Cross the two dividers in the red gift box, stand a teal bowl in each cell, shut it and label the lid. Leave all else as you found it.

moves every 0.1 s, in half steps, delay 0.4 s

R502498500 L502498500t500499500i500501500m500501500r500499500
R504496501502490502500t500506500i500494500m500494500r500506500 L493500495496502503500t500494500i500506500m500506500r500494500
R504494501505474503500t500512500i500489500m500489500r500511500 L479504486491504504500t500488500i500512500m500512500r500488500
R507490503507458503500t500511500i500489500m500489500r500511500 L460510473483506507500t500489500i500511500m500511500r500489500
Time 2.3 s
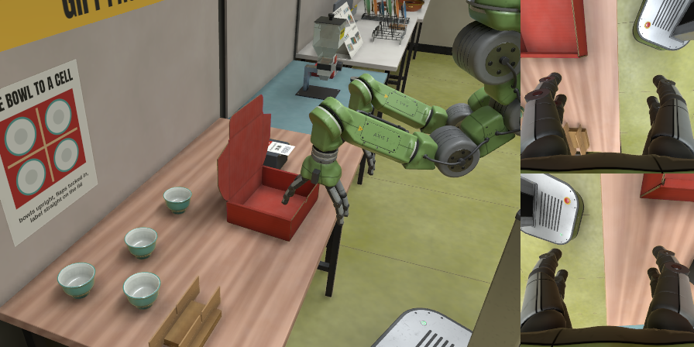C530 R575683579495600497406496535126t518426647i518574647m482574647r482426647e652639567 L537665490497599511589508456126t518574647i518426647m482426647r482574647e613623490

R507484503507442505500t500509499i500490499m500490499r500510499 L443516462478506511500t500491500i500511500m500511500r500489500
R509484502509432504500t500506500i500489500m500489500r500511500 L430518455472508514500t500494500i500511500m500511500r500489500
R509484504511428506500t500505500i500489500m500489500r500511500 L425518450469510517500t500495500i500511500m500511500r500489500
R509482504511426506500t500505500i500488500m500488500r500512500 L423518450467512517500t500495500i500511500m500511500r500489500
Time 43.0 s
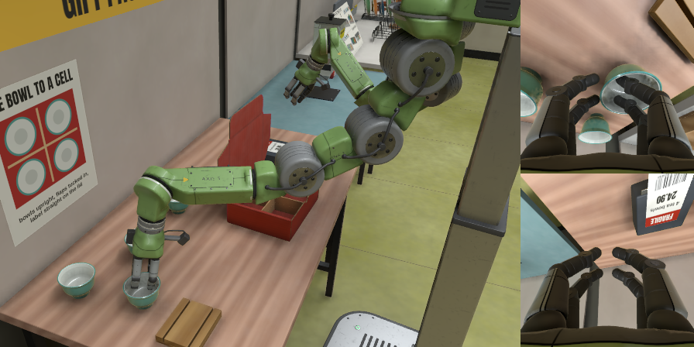C530 R531653643463589528439500421015t519485646i518515646m482515646r482485647e602638580 L434695454480598493520497402022t519519646i518481647m482481646r482519646e523625467

Lt500496500i500505500m500504500r500495500
Lt500496500i500505500m500504500r500495500
Lt500496500i500505500m500504500r500495500
Lt500496500i500503500m500505500r500499500
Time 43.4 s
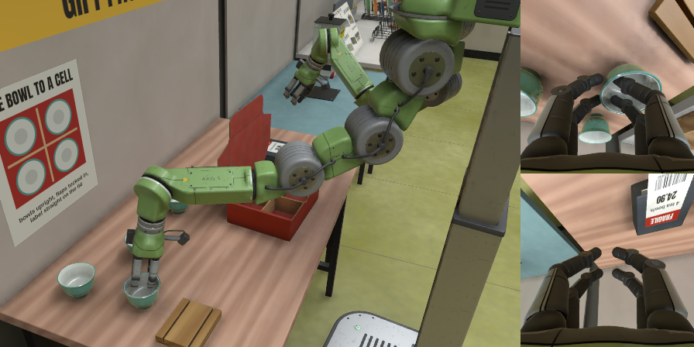C530 R531653643463589528439500421015t519485646i518515646m482515646r482485647e602638580 L434695454480598493520497402010t519513646i518487647m482486646r482512647e523625467

Lt500489495i500517491m500516492r500483491
Lt500478487i500533478m500532480r500467478
Lt500470479i500542466m500541468r500457466
Lt500472480i500541468
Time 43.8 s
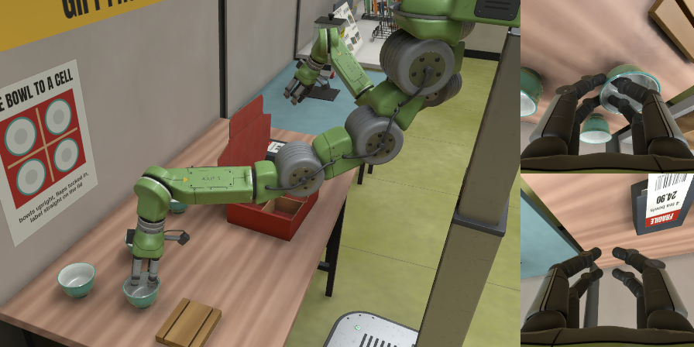C530 R531653643463589528439500421015t519485646i518515646m482515646r482485647e602638580 L434695454480598493520497402002t519510647i518491647m482489647r482509647e523625467

Li500540469r500459468
L503492501t501473481r500460468
L503478501i500539470
L504458505
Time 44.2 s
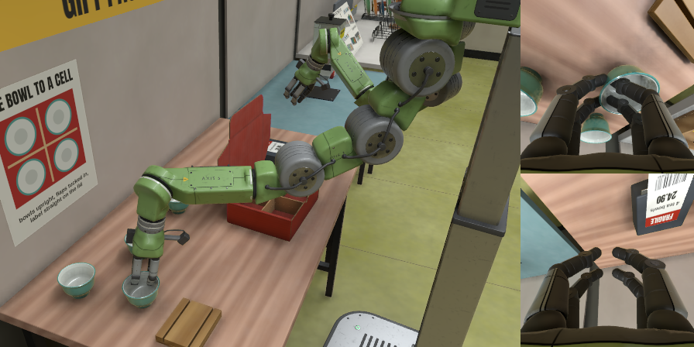C530 R531653643463589528439500421015t519485646i518515646m482515646r482485647e602638580 L434695454480598493520497402000t518507645i518494645m482491646r482506646e523625467

L509438509502502499500t501472481m500539471
L526430523500506500500
L545432546500514500500
L563438566500518500500
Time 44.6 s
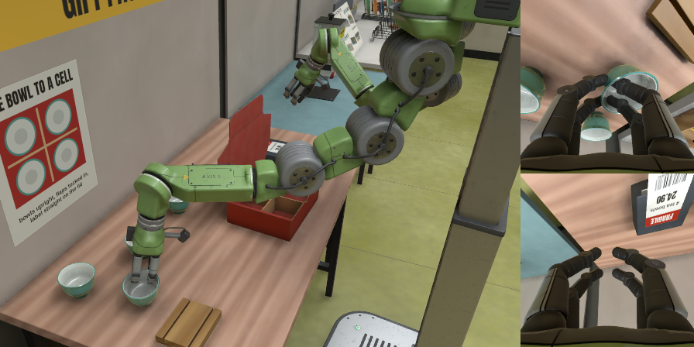C530 R531653643463589528439500421015t519485646i518515646m482515646r482485647e602638580 L434693455480598493520497402000t518508645i518494645m482492645r482506646e523624467

L570440574500520500500
L574446576499522498500
L574450576501522497500
L575458578501522497500
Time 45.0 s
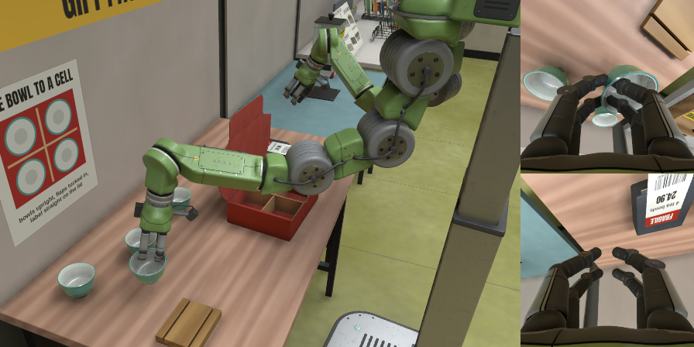C530 R531653643464589528439500421015t519485646i518515646m482515646r482485647e602638580 L440679461479598495513497401000t518508645i518494645m482492645r482506646e529625469

L579466578501522497500
L584478579499522498500
L585488578500522500500
L587500577502522499500
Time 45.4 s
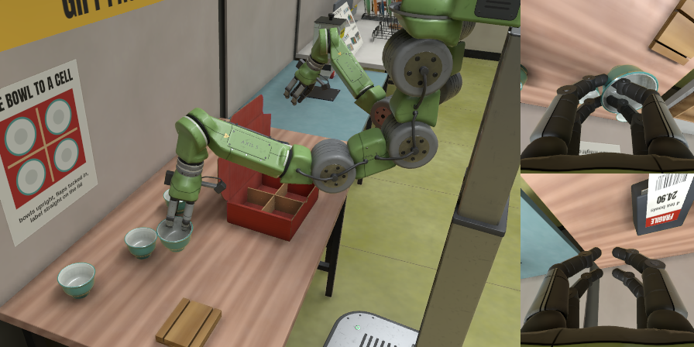C530 R531653643463589528439500421015t519485646i518515646m482515646r482485647e602638580 L455668477479598498498497400000t518508645i518494645m482492645r482506646e542626474

L587512577501524497500
L585520578501522497500
L581520582501522497500
L574516587501522497500
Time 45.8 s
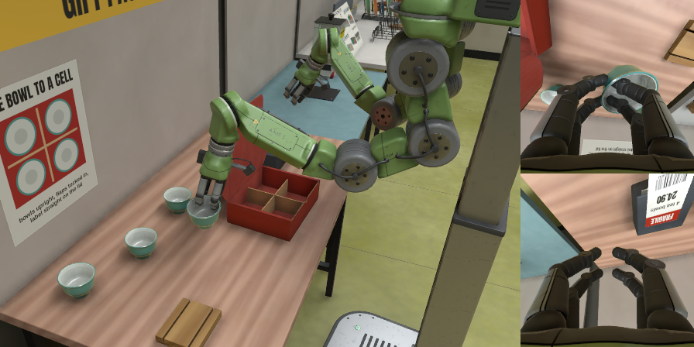C530 R531653643463589528439500421015t519485646i518515646m482515646r482485647e602638580 L472664493478598500483497402000t518508645i518494645m482492645r482506646e555627477

L567508595502522499500
L557500602502522499500
L546492607502522499500
L536498600502520499500
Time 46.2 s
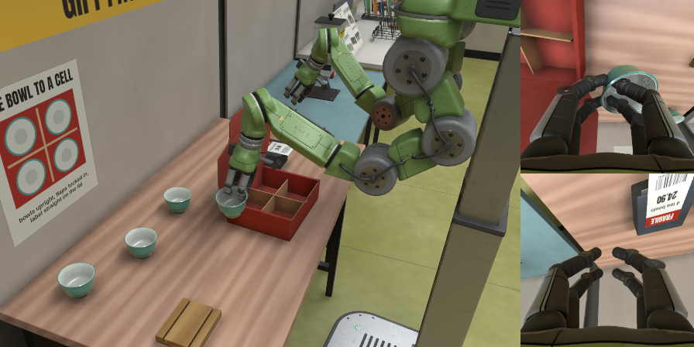C530 R531653643463589528439500421015t519485646i518515646m482515646r482485647e602638580 L489668510479598504467497405000t518508645i518494645m482492645r482506646e568629476

L530516585502518499500
L521534556500512500500
L510542526502506499500
L504534505
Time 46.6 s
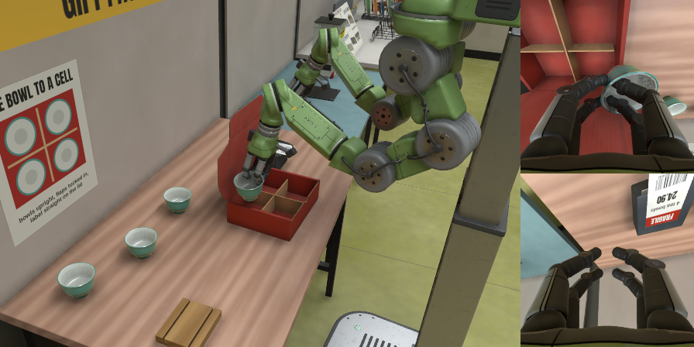C530 R531653643463589528439500421015t519485646i518515646m482515646r482485647e602638580 L499668531480598507454497411000t518508645i518494645m482492645r482506646e569628478

L501516497
L501502497
hold
hold
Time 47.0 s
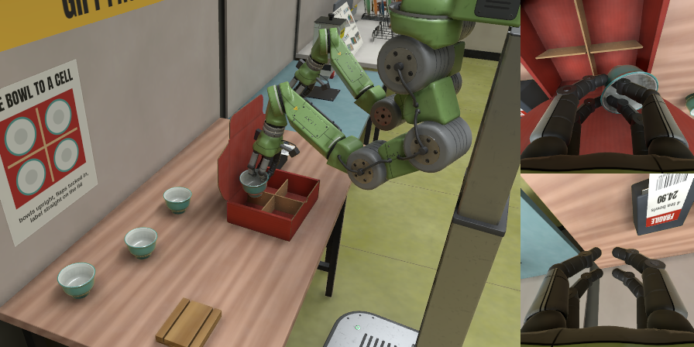C530 R531653643463589528439500421015t519485646i518515646m482515646r482485647e602638580 L503675542481598508447497415000t518508645i518494645m482492645r482506646e567630482

L496516502t502472481i499539471m499539471r499460468
L492536501
L492550501i499539471m499539471r499460468
L492554501i499539471m499539472r499460468
L498552501i499539471m499539472r499460468
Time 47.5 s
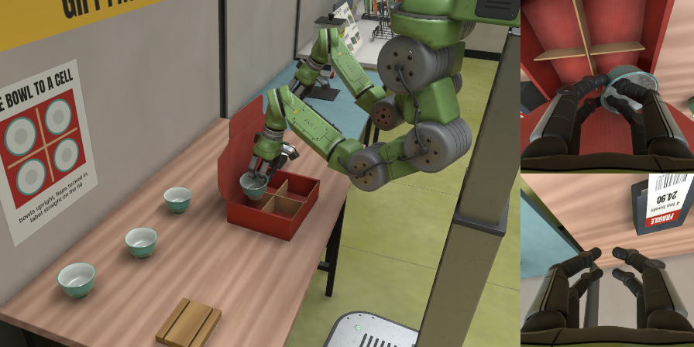C530 R531653643463589528439500421015t519485646i518515646m482515646r482485647e602638580 L503676542481598509447498415000t518508645i518494645m482492645r482506646e567631482

L500544500i499539471m499539471r499460468
L504534498i499539471m499539471r499460468
L501522497i499539471m499539472r499460468
L501510497i499539471m499539472r499460468
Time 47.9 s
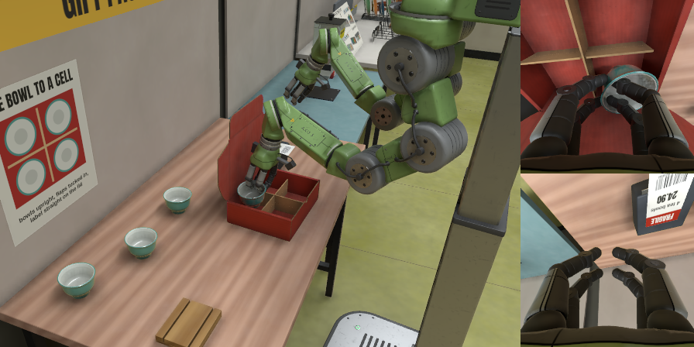C530 R531653643463589528439500421015t519485646i518515646m482515646r482485647e602638580 L501686542482598509447498415000t518508645i518494645m482492645r482506646e567633482

Li499539471m499539471r499460468
Li499539471m499539471r499460468
Li499539471m499539471r499460468
Lt501478487i499531480m499531480r499468478
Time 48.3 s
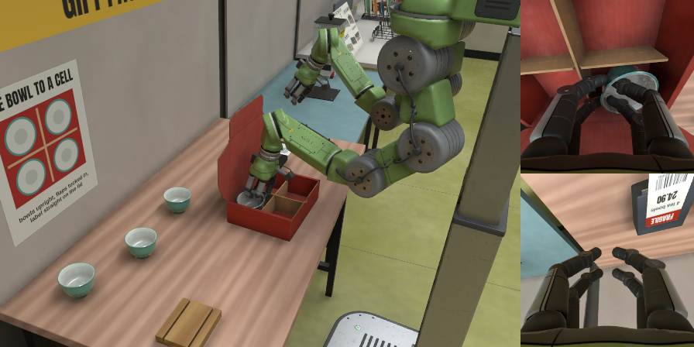C530 R532653643463589528439500421015t519485646i518515646m482515646r482485647e602638580 L501694543481598509447498415000t518507645i518494645m482492645r482506646e567635482

Lt500492496i500512495m500512495r500488494
Lt500501500i500500501m500500501r500501500
Lt500501500i500499500m500499500r500501500
Lt500501499i500498499m500499499r500501499
Lt500501499i500498499m500498499r500501499
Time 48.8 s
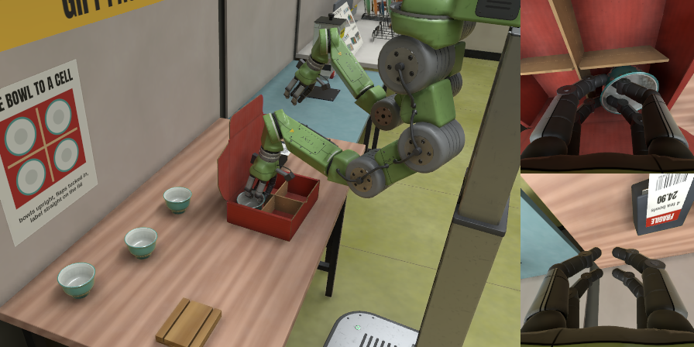C530 R532653643463589528439500421015t519485646i518515646m482515646r482485647e602638580 L501694543481598509447497415000t518508645i518494645m482492645r482506646e567635482

Lt500502500i500497500m500498500r500503500
Lt501502500i500497500m500498500
L502496499i500497500m500498500
L502480499t500499500m500498500
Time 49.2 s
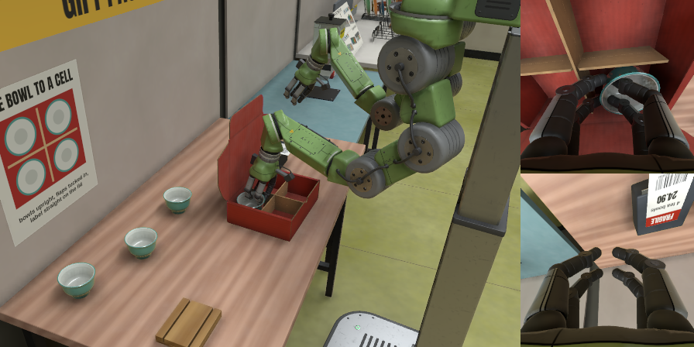C530 R531653643463589528439500421015t519485646i518515646m482515646r482485647e602638580 L501694542481598509447498415002t518511646i518492646m482489646r482508646e567635482

L502460499i500499500m500499500
L502446499i500501500m500501500
L503442492
L495444469500498500500t500501500i500498500r500503500
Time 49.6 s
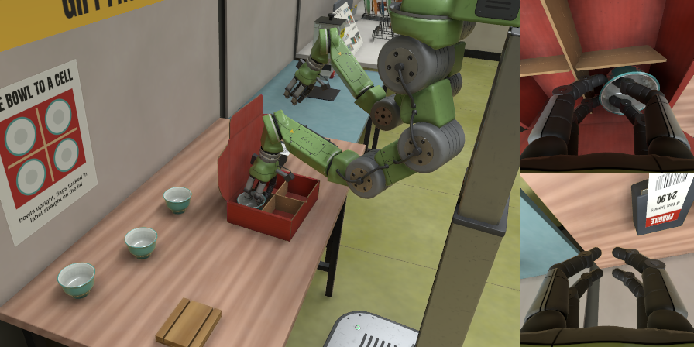C530 R531653643463589528439500421015t519485646i518515646m482515646r482485647e602638580 L501694542481598509447498415007t518513645i518489645m482487646r482511646e567635482

L483448444500494500500t500502501i500497501m500499501
L469458422500492500500t500503501i500497501r500503501
L459464409500492500500i500498501m500498501
L452468403500492500500
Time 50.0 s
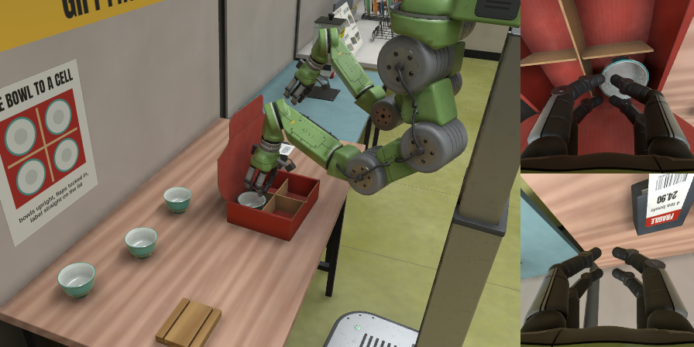C530 R531653643463589528439500421015t519485646i518515646m482515646r482485647e602638580 L501684542481598509447498415006t518511645i518489645m482487646r482511646e567633482

L450468404500492500500i500499500
L451470406499492498500
L451470406500490500500
L447472406500490500500
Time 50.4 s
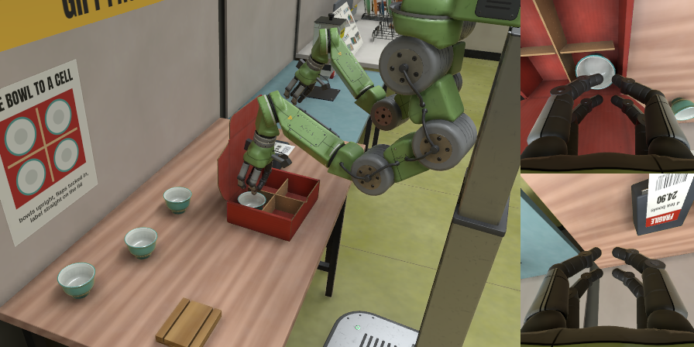C530 R532653643463589528439500421015t519485646i518515646m482515646r482485647e602638580 L495675528481598509451498413012t518514646i518486646m482486646r482514647e569631478

L440474411500490500500
L432482417500490500500
L423490423500490500500
L415500433500488500500
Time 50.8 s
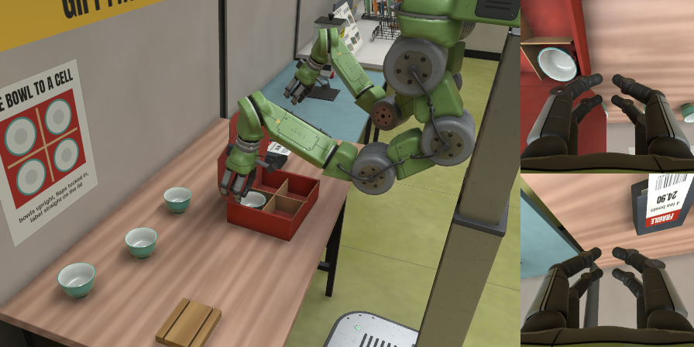C530 R531653643463589528439500421015t519485646i518515646m482515646r482485647e602638580 L485669508481598509457499410013t518514646i518485646m482485647r482515647e566629477

Re498498501 L407508445501488502500e415496492
L401518461501488502500
L398524473501490502500
L398532487501490502500
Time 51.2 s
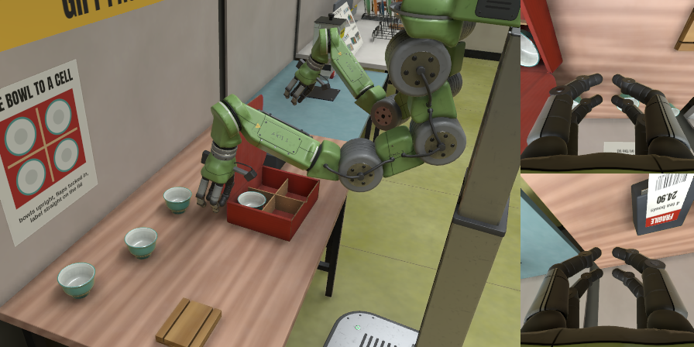C530 R532653643463589528439500421015t519485646i518515646m482515646r482485647e602638580 L470665490481598508463501407013t518514646i518485646m482485647r482515647e555626476

L399538499501490502500
L405540508499490503500
L414538513499492503500
L434532514499494503500
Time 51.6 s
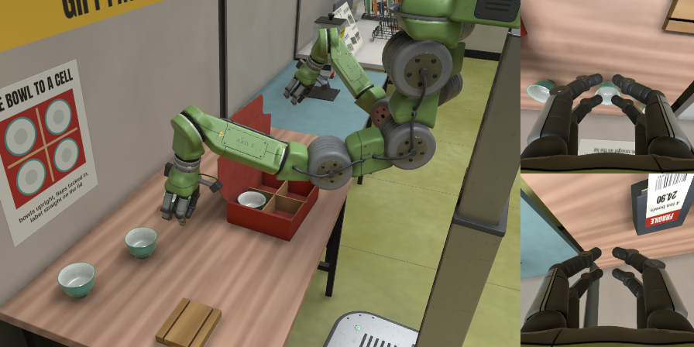C530 R531653643463589528439500421015t519485646i518515646m482515646r482485647e602638580 L450669481481598508470502404013t518514646i518485646m482485647r482515647e537624474

L455520512502496504500
L480510509
hold
hold
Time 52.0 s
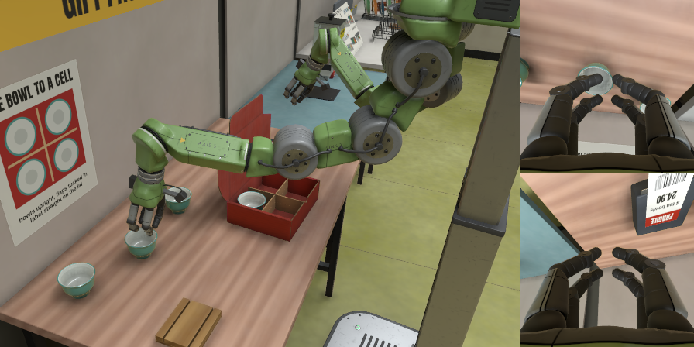C530 R531653643463589528439500421015t519485646i518515646m482515646r482485647e602638580 L430677481482598507477503403013t518514646i518485646m482485647r482515647e519617474

hold
hold
hold
hold
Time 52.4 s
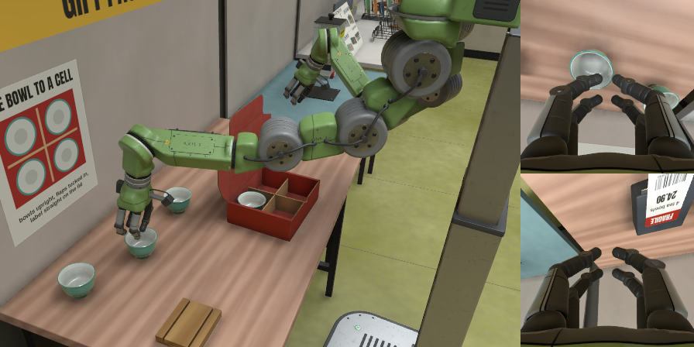C530 R531653643463589528439500421015t519485646i518515646m482515646r482485647e602638580 L423680482481598507479503402013t518514646i518485646m482485647r482515647e513614475

L503500501
hold
L503498501
hold
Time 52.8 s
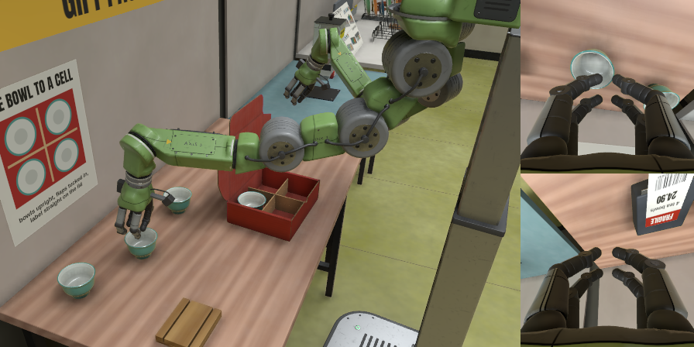C530 R531653643463589528439500421015t519485646i518515646m482515646r482485647e602638580 L423680482480598507479503402013t518514646i518485646m482485647r482515647e513614475

hold
L504518498t500505500i500496500m500496500r500504500
L503538497
L503552497r500504500
L501552497498500501500
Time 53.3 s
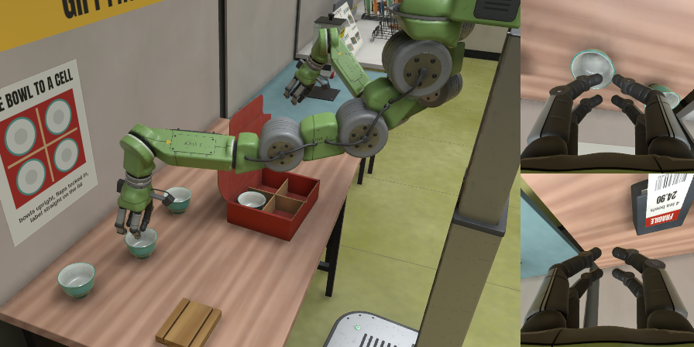C530 R531653643463589528439500421015t519485646i518515646m482515646r482485647e602638580 L423680483480598507478503402013t518514646i518485646m482485647r482515647e513614475

L504548498
L503536501
L504520500
L504506500
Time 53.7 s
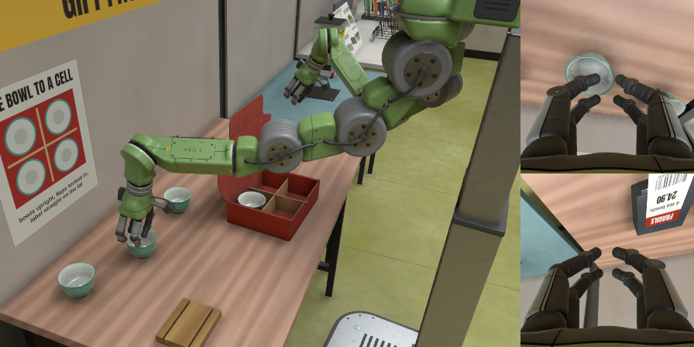C530 R531653643463589528439500421015t519485646i518515646m482515646r482485647e602638580 L423687482480598507479503402021t518519646i518482646m482482647r482518647e512615475

hold
hold
hold
hold
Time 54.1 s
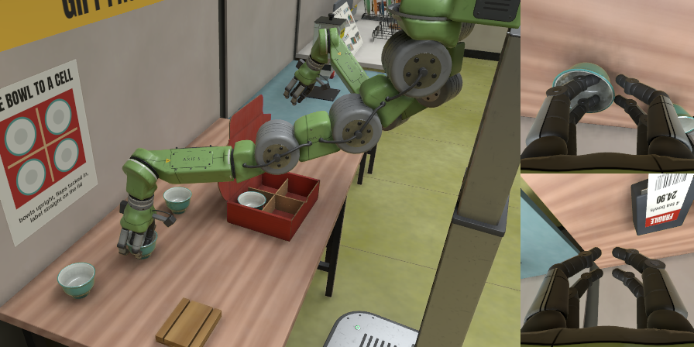C530 R531653643463589528439500421015t519485646i518515646m482515646r482485647e602638580 L423695482481598507478502402022t518519646i518481646m482481647r482519647e511616475

L504496498
hold
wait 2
Lt500498500i500502500m500503500r500497500
Lt500496500i500505500m500505500r500494500
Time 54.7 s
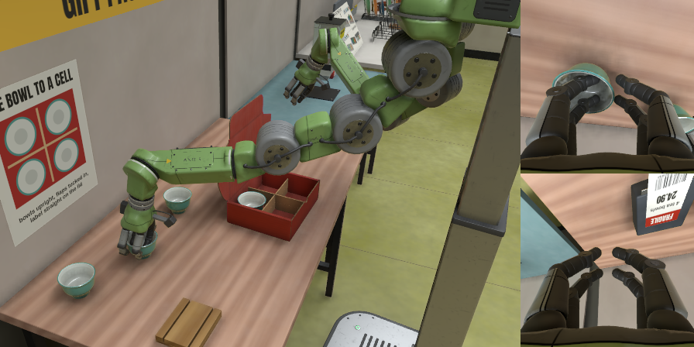C530 R531653643463589528439500421015t519485646i518515646m482515646r482485647e602638580 L423695482480598507478502402022t518519646i518481646m482481647r482519647e511616475

Lt500496500m500505500
Lt500496500i500505500m500505500r500494500
Lt500496500i500505500m500505500r500494500
Lt500496500i500505500m500505500r500494500
Lt500496500i500505500m500506500r500494500
Lt500496500i500505500m500501500r500499499
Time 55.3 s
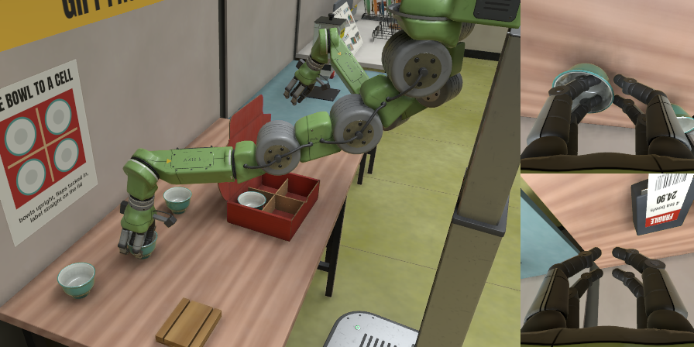C530 R531653643463589528439500421015t519485646i518515646m482515646r482485647e602638580 L424695482480598507478502402015t518516646i518485646m482485647r482515647e511616475

Lt500496500i500506500r500499499
Lt501500500i500502499m500503498r500496498
Lt500489494i500518490m500521490r500478490
Lt500477486i500533478m500536478r500463477
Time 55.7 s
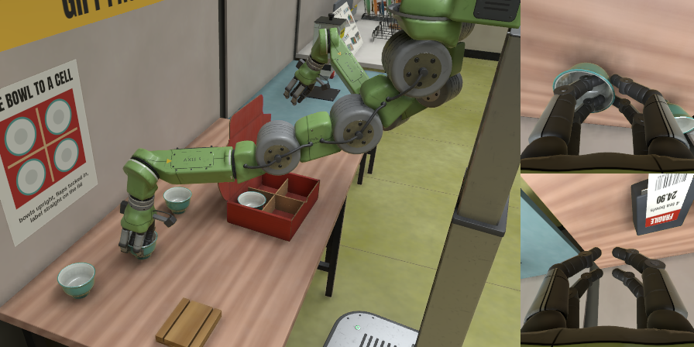C530 R531653643463589528439500421015t519485646i518515646m482515646r482485647e602638580 L424695482480598507479502402005t518511646i518490647m482490647r482510648e511616475

Lt500470480i500542467m500544466r500455465
Li500541468m500543467r500455465
L502498499t499473482
L502486499
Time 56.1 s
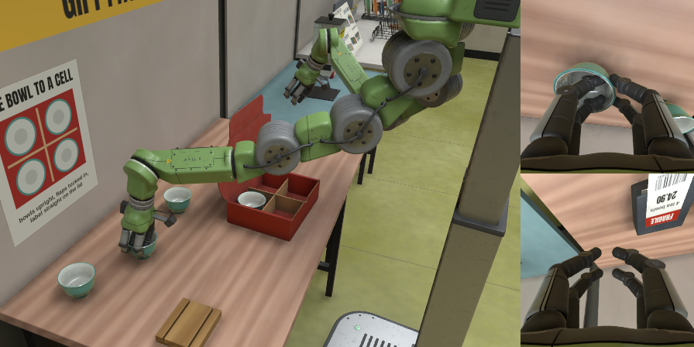C530 R531653643463589528439500421015t519485646i518515646m482515646r482485647e602638580 L424695482480598507479502402000t518509646i518493646m482491647r482509647e511616475

L504472498
L512452497
L524438494
L553444485
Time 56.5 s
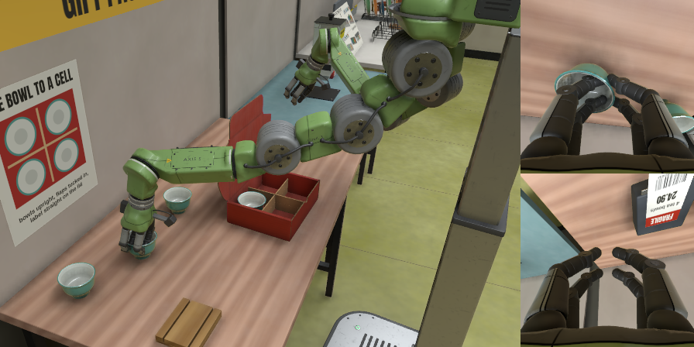C530 R532653643463589528439500421015t519485646i518515646m482515646r482485647e602638580 L424695482480598507478503402000t519506645i518493646m482493646r482508647e511616475

L582458476
L601470472502502499500
L608472471t499474483i500542467r500457467
L609476479499502498500
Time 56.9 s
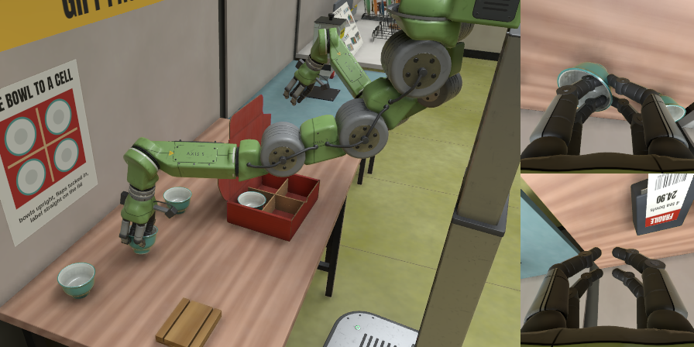C530 R531653643464589528439500421015t519485646i518515646m482515646r482485647e602638580 L425686481480598507478502402000t519505644i518493646m482493646r482507646e515617475

L608476491499502498500
L607478513e589520504
L601480535501502497500e585516508
L592482557501504497500
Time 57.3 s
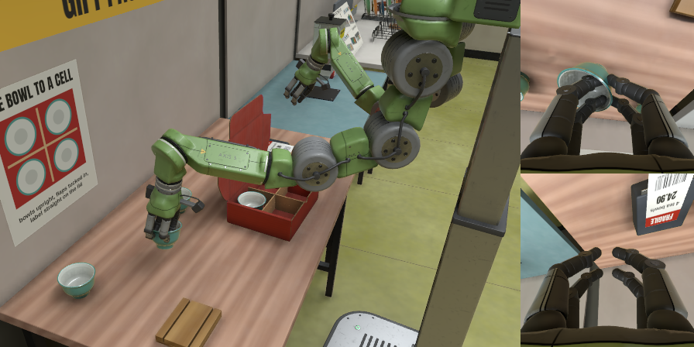C530 R532653643463589528439500421015t519485646i518515646m482515646r482485647e602638580 L444679476480598507478503403000t519505644i518493646m482493646r482507646e534625472

L581482573
L572486586
L564488594502502499500
L557490597502504499500
